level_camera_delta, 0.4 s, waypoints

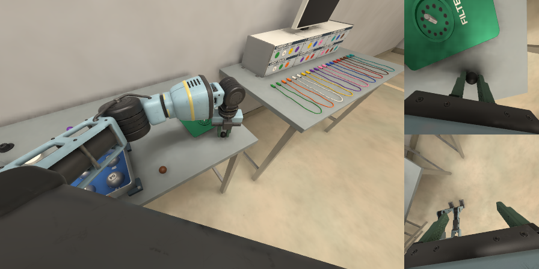R 461 138 106, 0 100 0, 97 0 -25, 110. L 91 452 369, 1 100 0, 100 -1 -1, 26. Base. Camera 1288, 0 78 63, 100 0 0

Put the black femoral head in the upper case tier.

R500500500 L491439498500500500474 B500500500
